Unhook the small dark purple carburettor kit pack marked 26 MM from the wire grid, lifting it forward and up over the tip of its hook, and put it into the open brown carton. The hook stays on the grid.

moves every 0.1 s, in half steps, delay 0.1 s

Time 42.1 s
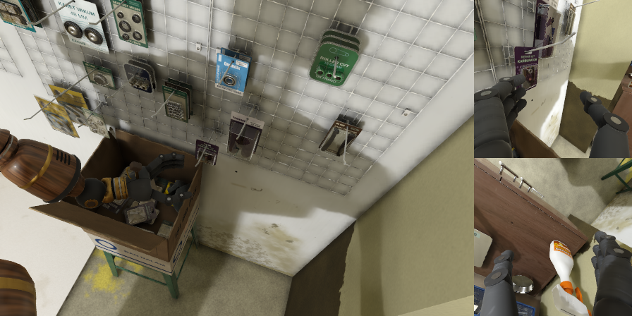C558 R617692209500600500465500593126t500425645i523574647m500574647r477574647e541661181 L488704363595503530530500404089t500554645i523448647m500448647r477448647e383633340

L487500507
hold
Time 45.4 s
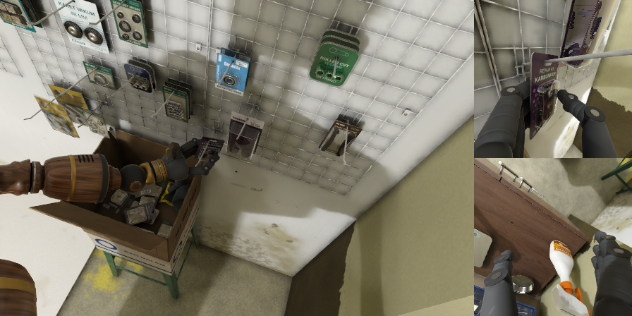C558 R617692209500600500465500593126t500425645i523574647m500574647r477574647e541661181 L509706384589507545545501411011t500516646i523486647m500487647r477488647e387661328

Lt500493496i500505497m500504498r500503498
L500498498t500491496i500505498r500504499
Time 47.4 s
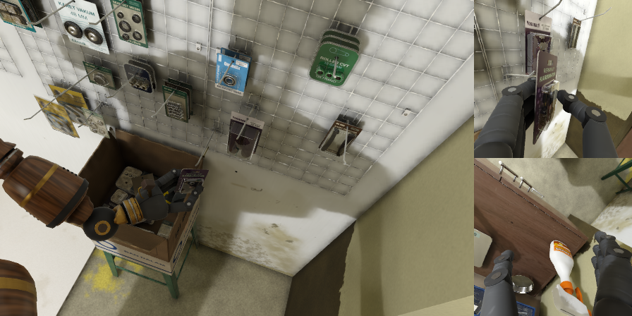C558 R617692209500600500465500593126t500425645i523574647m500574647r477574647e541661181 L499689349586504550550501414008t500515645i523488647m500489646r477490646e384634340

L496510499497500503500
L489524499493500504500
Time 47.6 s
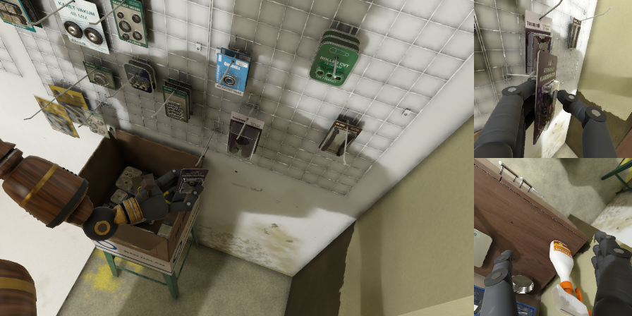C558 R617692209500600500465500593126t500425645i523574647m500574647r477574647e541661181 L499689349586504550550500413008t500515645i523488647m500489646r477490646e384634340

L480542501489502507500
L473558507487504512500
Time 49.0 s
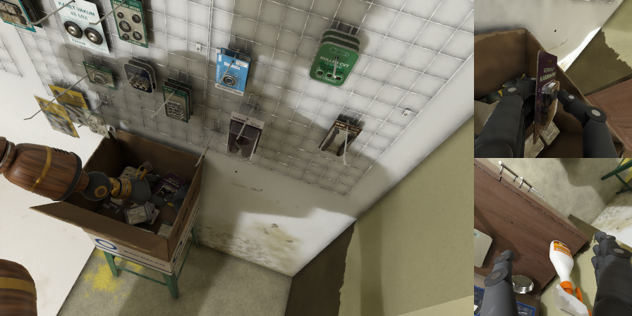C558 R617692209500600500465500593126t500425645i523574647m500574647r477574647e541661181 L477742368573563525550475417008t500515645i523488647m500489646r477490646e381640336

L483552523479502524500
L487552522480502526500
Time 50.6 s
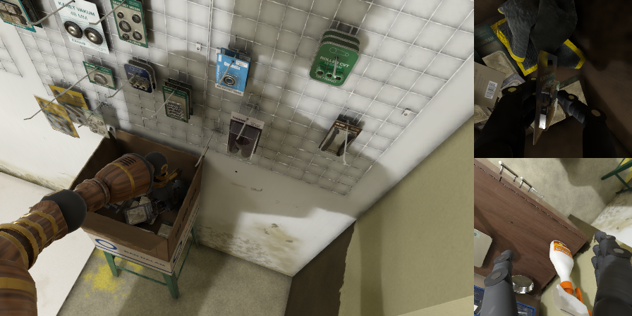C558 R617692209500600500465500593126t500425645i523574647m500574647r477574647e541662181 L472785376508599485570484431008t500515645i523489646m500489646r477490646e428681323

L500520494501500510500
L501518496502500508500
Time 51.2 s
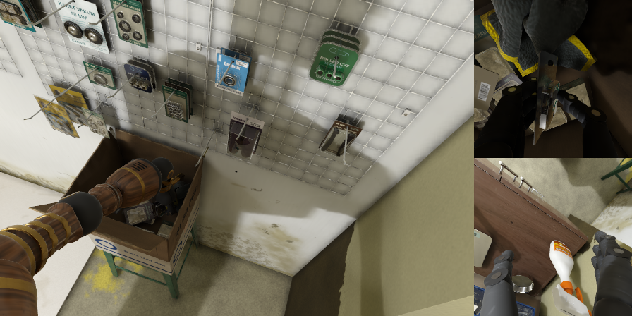C558 R617692209500600500465500593126t500425645i523574647m500574647r477574647e541661181 L472789375501599486572489431008t500515645i523489646m500489646r477490646e437681323

hold
L500502500t500495498i500503499m500502500r500503499
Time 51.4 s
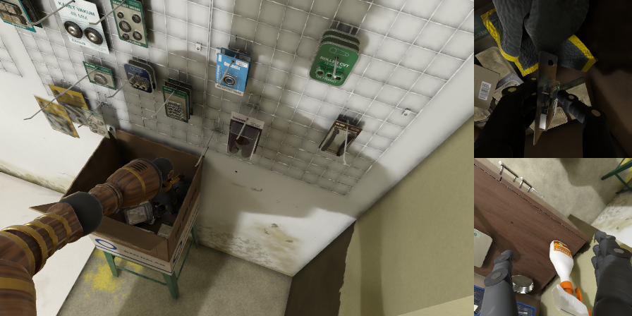C558 R617692209500600500465500593126t500425645i523574647m500574647r477574647e541661181 L472789375500599486572490431008t500515645i523489646m500489646r477490646e437681323

L500504500t500498500i500501500m500501500r500501500
Lt500501500i500499500m500499500r500499500
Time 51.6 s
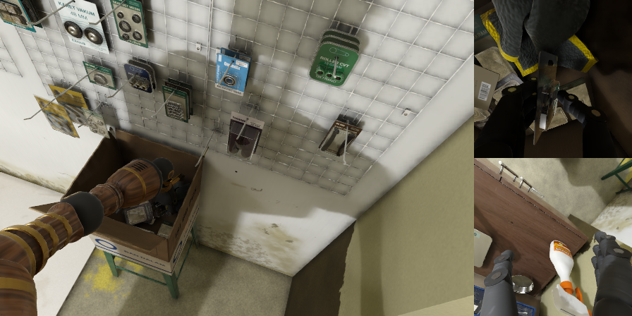C558 R617692209500600500465500593126t500425645i523574647m500574647r477574647e541661181 L472790375500599486572490431009t500515645i523489646m500489646r477490646e438681323

Lt500502500i500498500m500498500r500498500
Lt500503500i500496500m500496500r500496500
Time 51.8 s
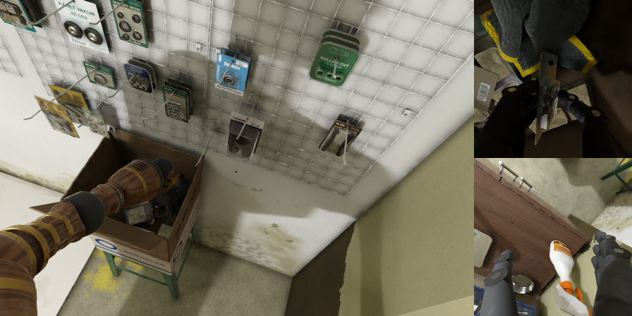C558 R617692209500600500465500593126t500425645i523574647m500574647r477574647e541661181 L472790375501599486572490431010t500516645i523488646m500488646r477489646e439681323

Lt500504500i500495500m500495500r500496500
L499488504t500512500i500487500m500487500r500487500
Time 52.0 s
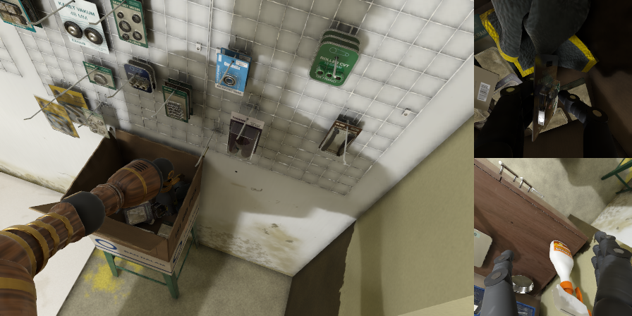C558 R617692209500600500465500593126t500425645i523574647m500574647r477574647e541661181 L472790375500599486572490431014t500518645i523486646m500486646r477487646e439681323

L498476509t500519499i500480500m500480500r500480500
L496460516502500500500t500521500i500479501m500479501r500478501
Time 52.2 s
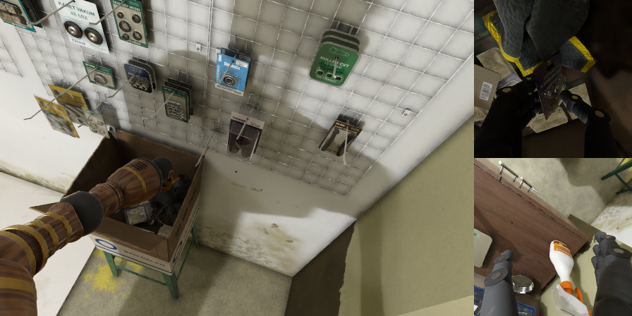C558 R617692209500600500465500593126t500425645i523574647m500574647r477574647e541661181 L472789375500599486572490431021t500521645i523482646m500482646r477483646e438681323

L496448516504500499500i500484500m500484500r500483500
L494440510506502499500t500509500r500490500
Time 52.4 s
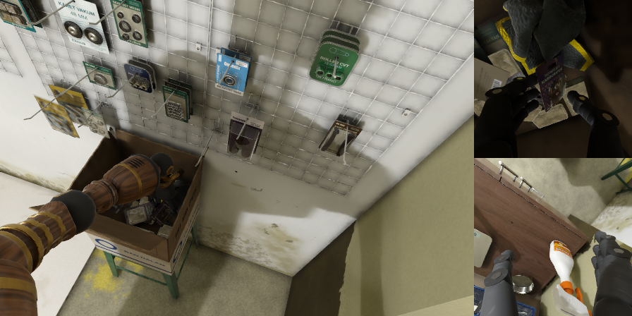C558 R617692209500600500465500593126t500425645i523574647m500574647r477574647e541661181 L472783378501599487572491431052t500536645i523466647m500466647r477466647e433681323

L493434506510502499500
L494426501514500498500m500498500
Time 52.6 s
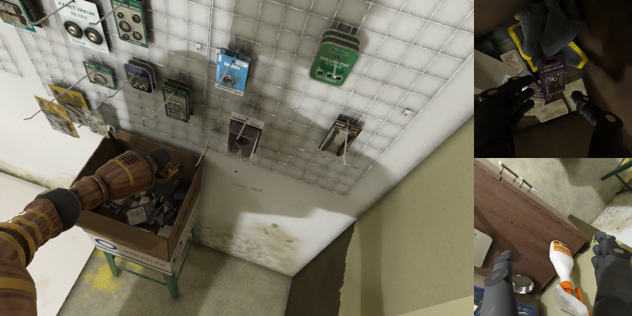C558 R617692209500600500465500593126t500425645i523574647m500574647r477574647e541661181 L471777379501600490571493430062t500541645i523461647m500461647r477461646e425681324

L496420499516500498500
L496414499518500497500
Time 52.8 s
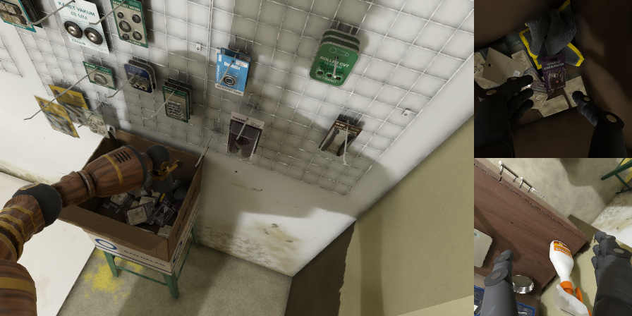C558 R617692209500600500465500593126t500425645i523574647m500574647r477574647e541661181 L470768379501600496571497430064t500541645i523460647m500460647r477460646e415678325

L496408499520500497500
L497402497520502497500
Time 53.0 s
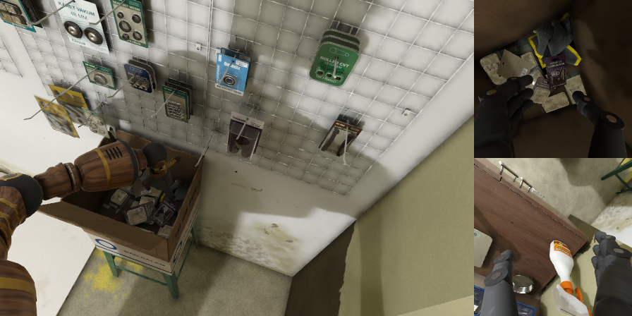C558 R617692209500600500465500594126t500425645i523574647m500574647r477574647e541661181 L470759379502600504571502430064t500542645i523460647m500460647r477460646e406673328

L501402496520502497500
L510408491522500496500
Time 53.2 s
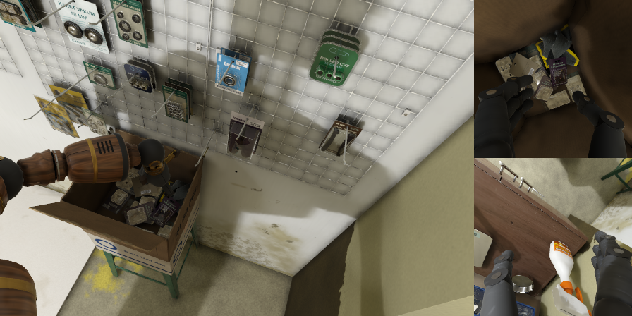C558 R617692209500600500465500594126t500425645i523574647m500574647r477574647e541661181 L470751379503599510571505430064t500542645i523460647m500460647r477460646e398664332

L521416486521500495500
L530430480519500493500
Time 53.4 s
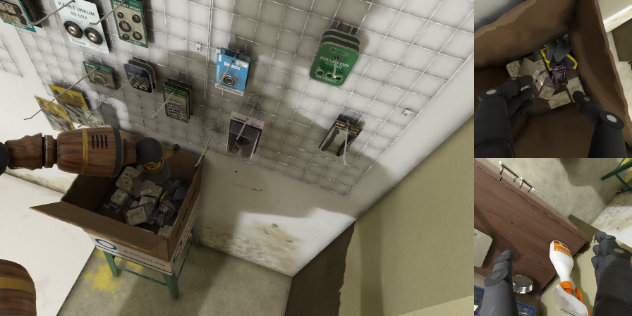C558 R617692209500600500465500594126t500425645i523574647m500574647r477574647e541661181 L471738378504598521571512431064t500542645i523460647m500460647r477460646e394653337

L533446477516500492500
L526466481511500493500
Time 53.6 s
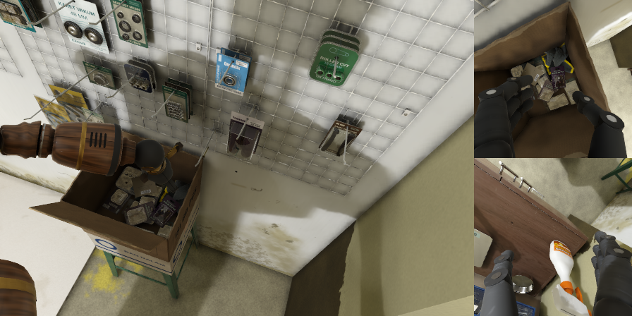C558 R617692209500600500465500593126t500425645i523574647m500574647r477574647e541661181 L475731376507596528571515431064t500542645i523460647m500460647r477460646e393643342

L519480487507500494500
L509490494
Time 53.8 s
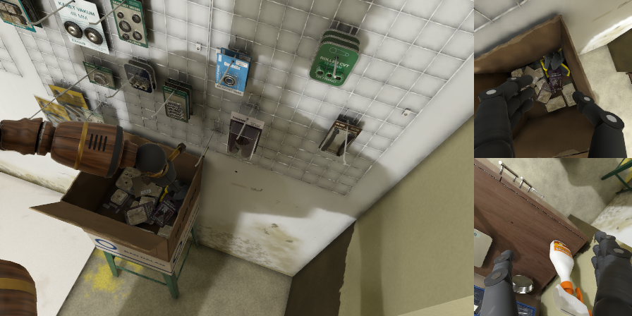C558 R617692209500600500465500593126t500425645i523574647m500574647r477574647e541661181 L477728374509594531572516432064t500542645i523460647m500460647r477460646e394640343

hold
hold
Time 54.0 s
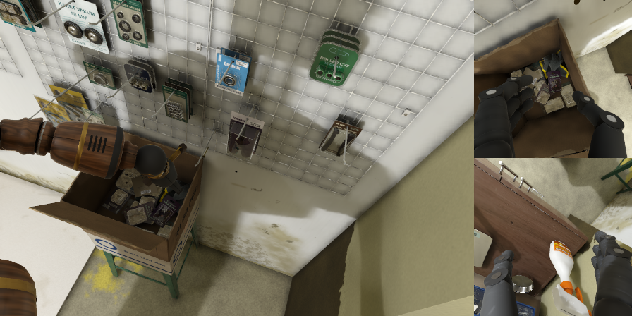C558 R617692209500600500465500593126t500425645i523574647m500574647r477574647e541661181 L478727373510594532572516432064t500542645i523460647m500460647r477460646e394639343

L500500500
hold
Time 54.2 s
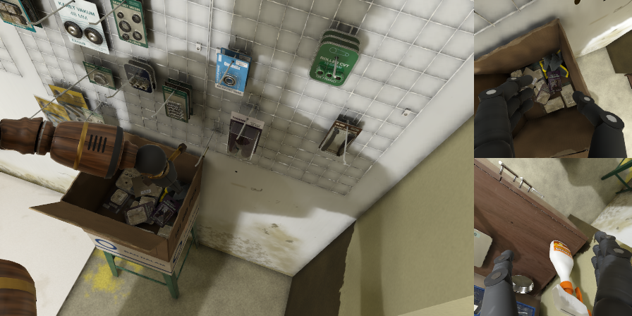C558 R617692209500600500465500593126t500425645i523574647m500574647r477574647e541661181 L478727373510594532572515432064t500542645i523460647m500460647r477460646e394639343

hold
hold
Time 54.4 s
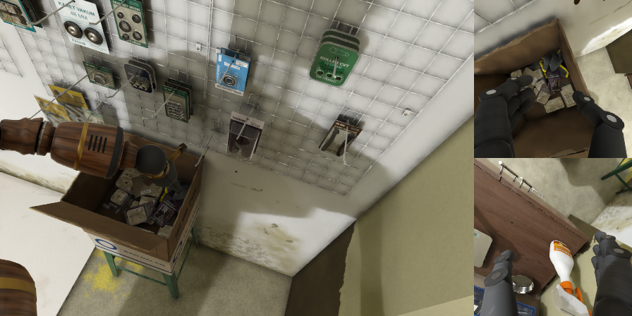C558 R617692209500600500465500593126t500425645i523574647m500574647r477574647e541661181 L478727373510594532572515432064t500542645i523460647m500460647r477460646e394639343

hold
hold
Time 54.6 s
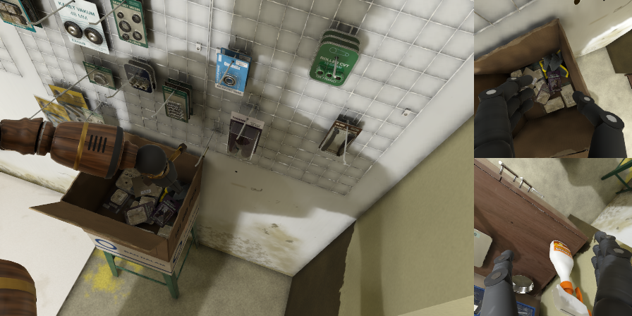C558 R617692209500600500465500593126t500425645i523574647m500574647r477574647e541661181 L478727373510594532572515432064t500542645i523460647m500460647r477460646e394639343

hold
hold
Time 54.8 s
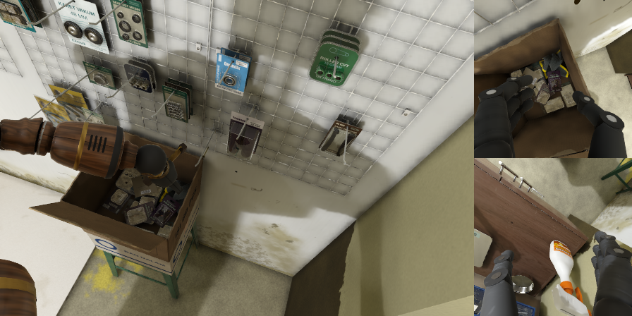C558 R617692209500600500465500593126t500425645i523574647m500574647r477574647e541661181 L478727373510594532572515432064t500542645i523460647m500460647r477460646e394639343

hold
hold
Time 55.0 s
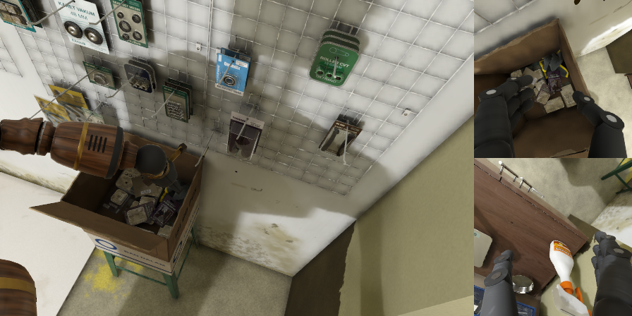C558 R617692209500600500465500593126t500425645i523574647m500574647r477574647e541661181 L478727373510594532572515432064t500542645i523460647m500460647r477460646e394639343

done
